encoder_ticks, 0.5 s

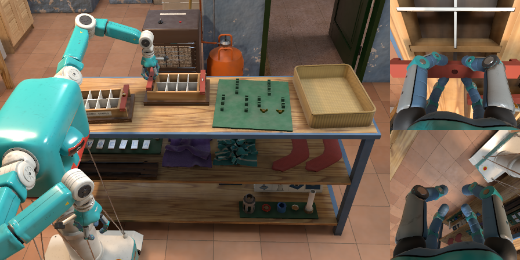R joints 22 97 1 129 109 -101 -43, 298 -402 212, 0 0 -100, 0 100 0, 34, tips 0 -24 123, 24 0 123, 0 24 123, -24 0 123. L joints 44 110 -61 97 -72 71 -46, 335 614 115, 0 1 -100, 71 -71 -1, 33, tips 0 23 122, 24 0 122, 0 -23 122, -24 0 122. Torso joints 416. Base. Camera 685 -1110 1240, -6 75 -65, 100 5 -4
2301,3149,2057,3521,3286,904,1557,34,0,-24,123,24,0,123,0,24,123,-24,0,123,2554,3305,1353,3151,1225,2854,1528,33,0,23,122,24,0,122,0,-23,122,-24,0,122,416,0,0,2048

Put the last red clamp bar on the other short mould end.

2309,3148,2050,3521,3286,903,1558,35,0,-24,123,24,0,123,0,24,123,-25,0,123,2535,3287,1340,3148,1212,2822,1533,18,0,-1,108,-10,0,100,0,11,100,11,0,101,416,0,0,2048
